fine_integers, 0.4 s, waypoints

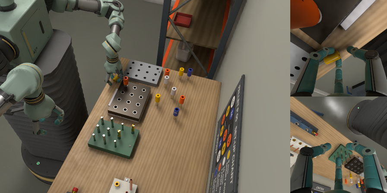R 280 -353 280, 0 0 -100, 0 100 0, 45, tips 0 -31 146, 26 15 146, -26 15 146. L 386 130 20, 0 0 -100, -39 -92 0, 35, tips 0 33 146, 19 -11 150, -19 -11 150. Base. Camera 662 -761 1041, -7 62 -78, 98 17 5
28041,-35290,27998,2,-31392,-3,4466,0,-3056,14627,2616,1513,14648,-2615,1513,14648,38639,13012,1962,30794,-6217,-43,3507,0,3287,14645,1903,-1074,14964,-1910,-1069,14974,0,0,0

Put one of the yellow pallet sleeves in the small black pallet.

28050,-35283,27998,1,-31403,8,4484,0,-3094,14624,2640,1478,14670,-2639,1480,14669,38639,13006,1961,30792,-6219,-43,1835,0,3341,14647,1329,-823,14904,-1372,-841,14900,0,0,0
